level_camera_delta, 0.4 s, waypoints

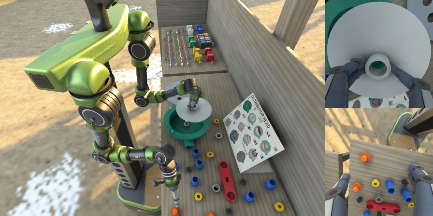R -16 904 313, 0 100 -1, -29 1 96, 126, tips 0 -75 146, 12 74 147, -12 74 147. L 155 889 858, -1 100 -1, 57 2 82, 44, tips 0 30 144, 12 -31 146, -12 -31 146. Base. Camera 1888, -5 72 69, 100 7 0

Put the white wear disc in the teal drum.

R500500500t500500500i500500500m500500500 L450548461499517500485t500461481i500534488m500535487 B500500500
